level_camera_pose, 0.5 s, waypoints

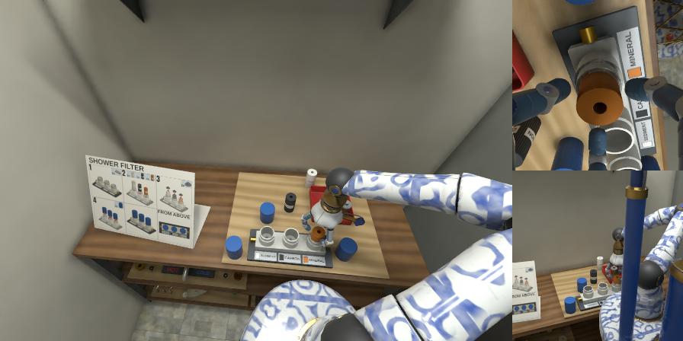R 209 680 359, -1 100 0, -78 -1 -63, 54, tips 0 -35 146, 30 18 146, -30 18 146. Base. Head 5 47. Camera 820, 0 73 68, 100 0 0
R552670340499600500422499437054t500500500i500500500m500500500 B500500500 E500500

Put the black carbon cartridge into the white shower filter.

R546664355499600500422499437054t500501500
